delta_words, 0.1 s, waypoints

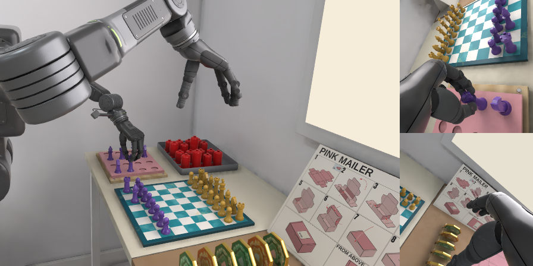R 25 153 771, 4 100 2, 91 -5 42, 96, tips 15 -12 123, 21 106 124, 4 106 125, -13 107 122, -28 104 102. L -226 488 1263, 4 100 -3, -87 5 49, 12, tips 15 -32 125, 24 -58 125, 6 -60 126, -10 -40 66, -22 -39 60. Base. Camera 565, 2 28 96, 100 -7 0

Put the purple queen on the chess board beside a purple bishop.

R right 0 tipaway 0t500500500 L up 6 ccw 1 tipright 1 close 2t500498500i499500500m500502500r500500499l500500500 B500500500
